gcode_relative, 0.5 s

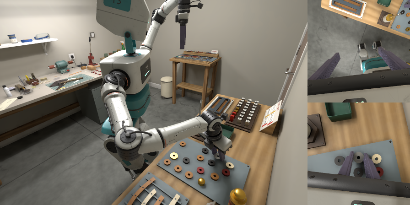R 542 -270 17, 27 26 -93, 69 -72 0, 33. L 337 160 439, 0 0 -100, 0 -100 0, 128. Base. Camera 389 -832 604, -22 85 -49, 97 22 -5

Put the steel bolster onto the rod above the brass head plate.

T1 G91 G1 X-0.3 Y-0.5 Z14.2 A0.0 B0.0 C0.0 S23.0
